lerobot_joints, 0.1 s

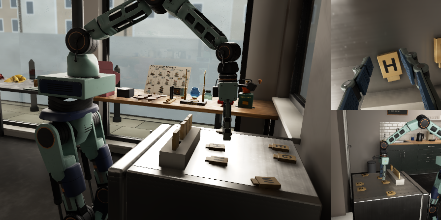R joints -7 57 -22 75 26 49 151, 651 -65 917, 7 1 -100, 12 -99 0, 54. Torso joints 438. Base. Camera 700 -1046 1205, -27 94 -22, 96 28 4
{"j1.pos": -6.5, "j2.pos": 56.8, "j3.pos": -22.1, "j4.pos": 74.8, "j5.pos": 25.8, "j6.pos": 49.3, "j7.pos": 150.8, "grip.pos": 39, "t1.pos": 437.6, "forward.pos": 0.0, "left.pos": 0.0, "turn_left.pos": 0.0}

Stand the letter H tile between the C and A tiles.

{"j1.pos": -6.4, "j2.pos": 58.9, "j3.pos": -22.3, "j4.pos": 71.9, "j5.pos": 25.5, "j6.pos": 51.1, "j7.pos": 151.8, "grip.pos": 39, "t1.pos": 437.6, "forward.pos": 0.1, "left.pos": 0.2, "turn_left.pos": 0.0}
